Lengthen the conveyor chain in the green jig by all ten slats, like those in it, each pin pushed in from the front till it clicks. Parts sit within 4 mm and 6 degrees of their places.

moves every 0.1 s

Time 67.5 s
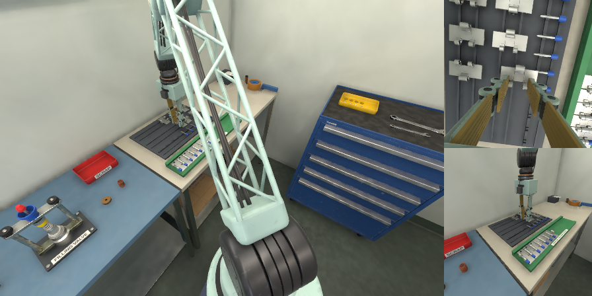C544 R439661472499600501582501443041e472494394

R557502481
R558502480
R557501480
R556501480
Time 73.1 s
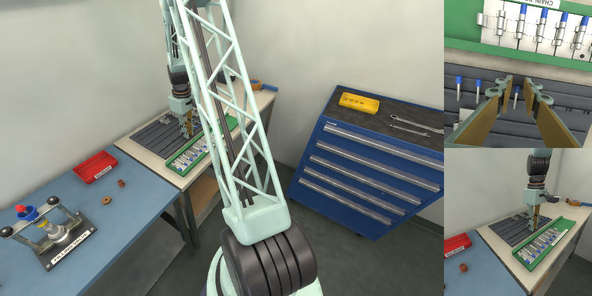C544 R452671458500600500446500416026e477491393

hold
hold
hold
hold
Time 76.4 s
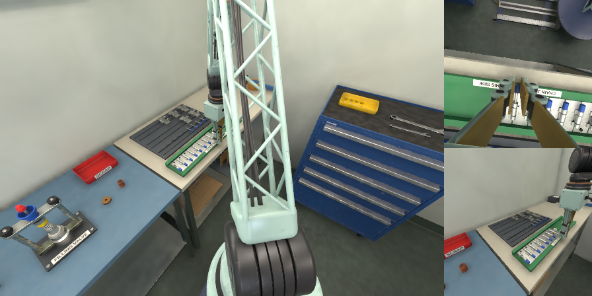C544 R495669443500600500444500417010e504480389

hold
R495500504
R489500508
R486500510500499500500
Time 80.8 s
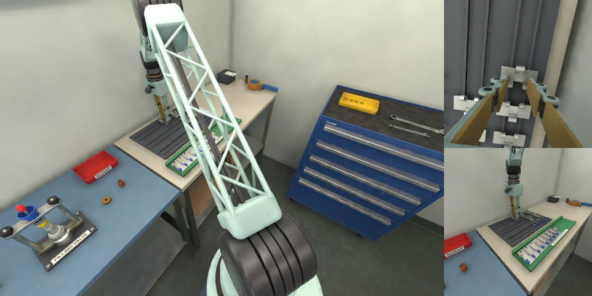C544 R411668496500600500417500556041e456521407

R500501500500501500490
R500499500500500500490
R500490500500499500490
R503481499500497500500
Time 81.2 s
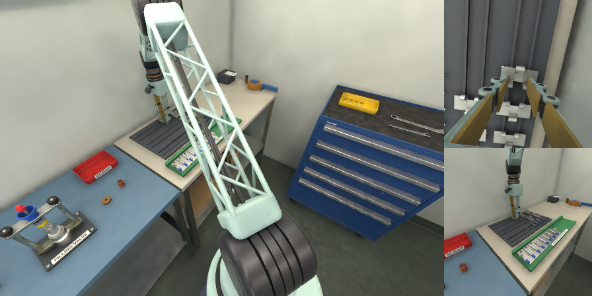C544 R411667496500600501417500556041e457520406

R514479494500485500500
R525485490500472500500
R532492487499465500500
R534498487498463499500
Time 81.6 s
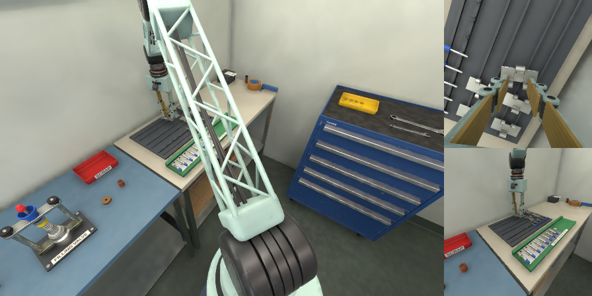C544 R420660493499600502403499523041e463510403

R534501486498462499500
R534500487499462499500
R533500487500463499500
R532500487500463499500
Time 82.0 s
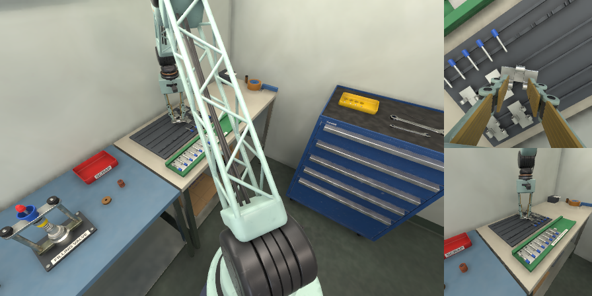C544 R435661487499600501406499467041e471503401

R533500487499464499500
R532500487499464498500
R533500487499464498500
R532500487499464499500
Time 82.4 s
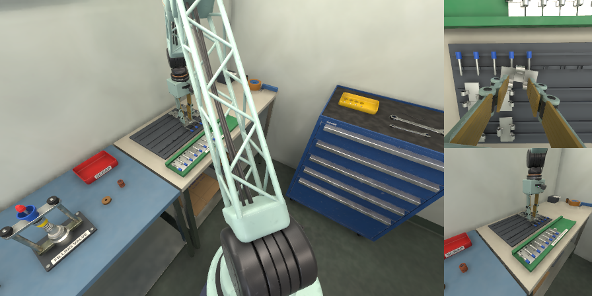C544 R449661481499600501437500423041e479497399

R532500487499464499500
R532501487499464499500
R532501487500464499500
R532500487500463499500
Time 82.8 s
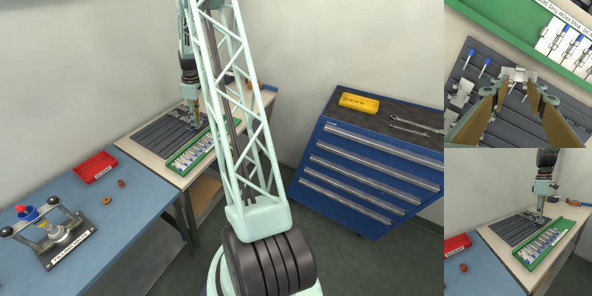C544 R463662476499600501486501401041e487492397

R532500486499463499500
R532500487499464498500
R532500487499464499500
R532500487500464499500
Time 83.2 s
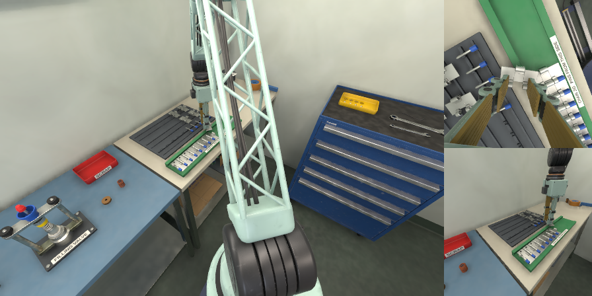C544 R477662470499600501541501409041e495487395

R532501487500464499500
R529500488499467499500
R523500491499474499500
R516500494499483498500
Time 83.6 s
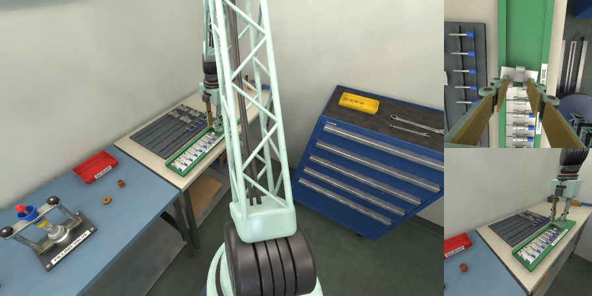C544 R489662465499600500578501438041e502484393

R507500497
R501500499500498499500
hold
hold
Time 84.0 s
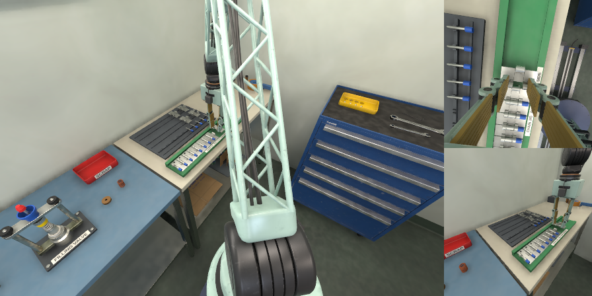C544 R491662464500600500583500444041e502484393

R500506500
R501513500500499500500
R499514501
R496509501
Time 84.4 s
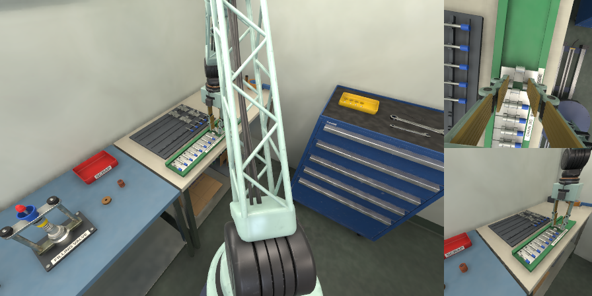C544 R491667464500600500583500445041e502487395

R494505497
R494504494
R494503493
R495502494
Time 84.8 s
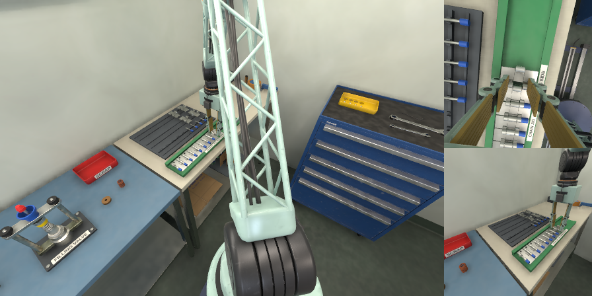C544 R489668462500600501583500444041e500487396

R497501496
hold
R499501500
hold
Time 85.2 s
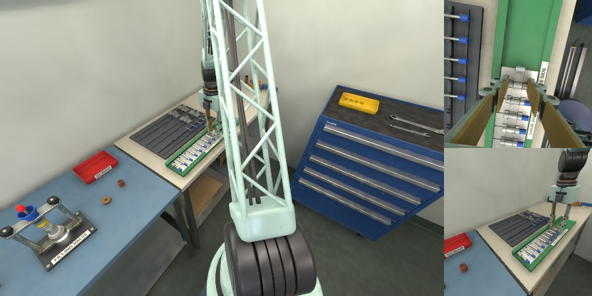C544 R488668461500600500583500444041e500487395

R499501500500500500510
R499501501500500500505
hold
hold
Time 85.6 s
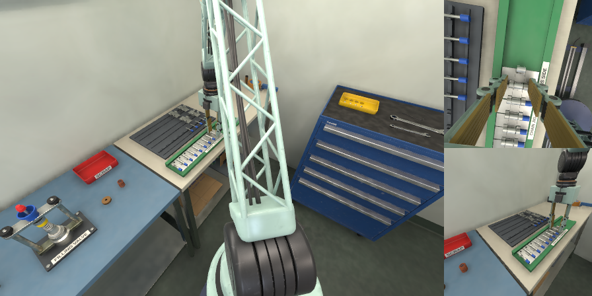C544 R488669462500600500583500444047e500487395

R501500499500500500504
hold
R500500500
hold
R500499500
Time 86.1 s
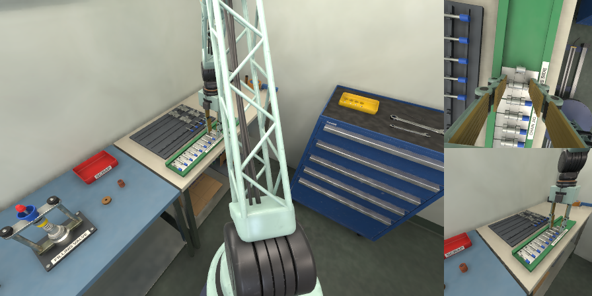C544 R488669461500600500583500444051e500487395

R500490500
R498480500500504500475
R489482502500517500500
R481491503500530500500
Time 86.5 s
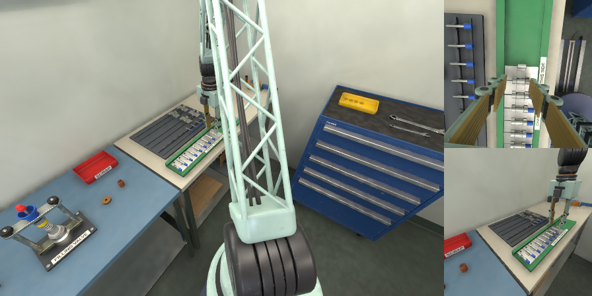C544 R485662462500600501572500431047e499484392

R476500504500536500500
R475502504500537501500
R475504505500536501500
R476504504500536501500
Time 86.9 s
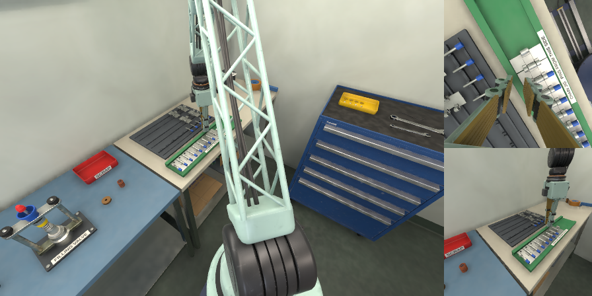C544 R474663464500600500525500403026e493486393

R476503504500536500500
R476503505500537501500
R475505504500537501500
R477504503501535501500
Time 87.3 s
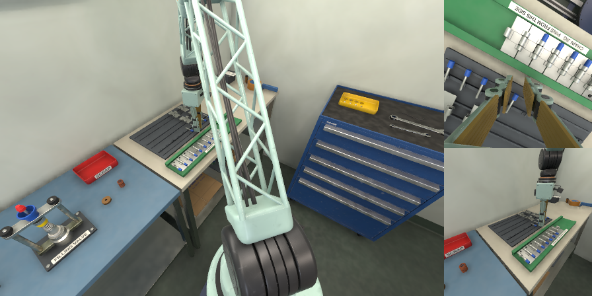C544 R464665465500600500470500405026e486489394

R478503504501530501500
R482502503500523501500
R490501502500512501500
hold
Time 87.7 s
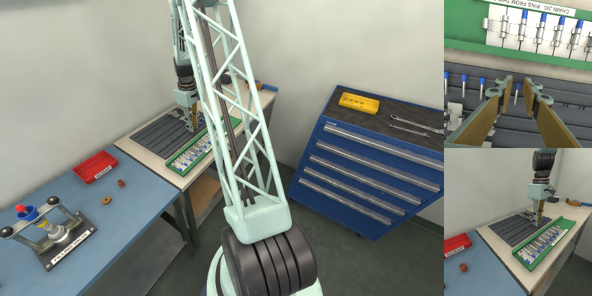C544 R458666467500600500445500417026e482491394

hold
hold
R500509500
R500516500
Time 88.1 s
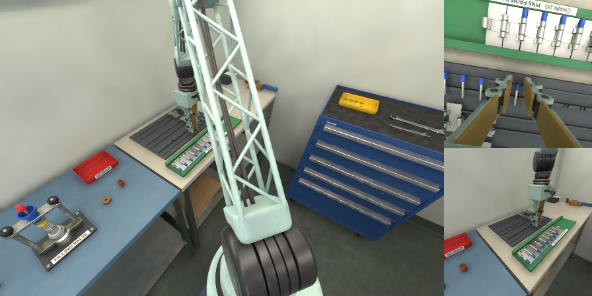C544 R458668467500600500445500416026e482491395

R500516500
R500508500500500500474
hold
hold
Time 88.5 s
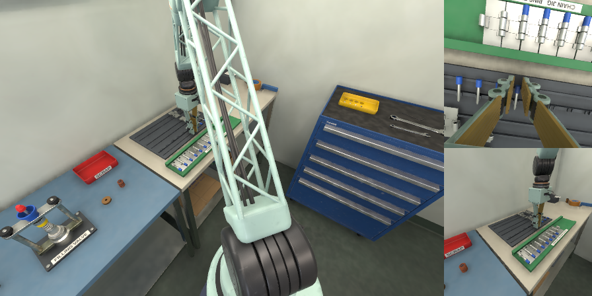C544 R458671467500600500445500416012e482494397

hold
hold
hold
R500500500
R500491500
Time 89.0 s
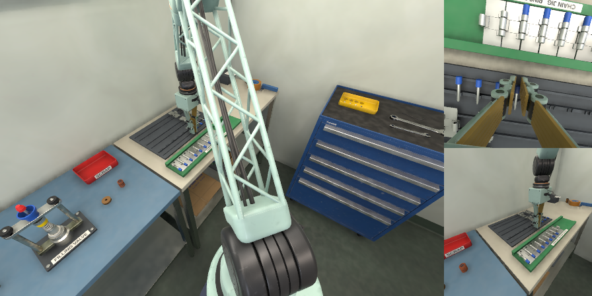C544 R458671467500600500445500416010e481494397

R503482499
R514480494
R527486489
R541493483
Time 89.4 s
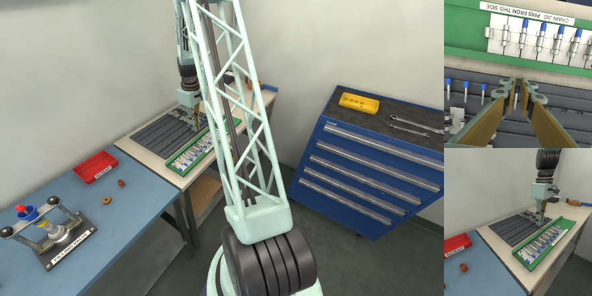C544 R464664464500600501445500416010e486488393

R551497480
R555500479499501499500
R556500478
R554500479
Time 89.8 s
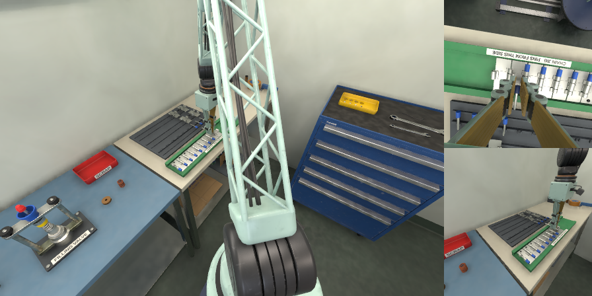C544 R486663455498600501444500417010e500481389

R551501480
R542505483
R530509488
R516514494
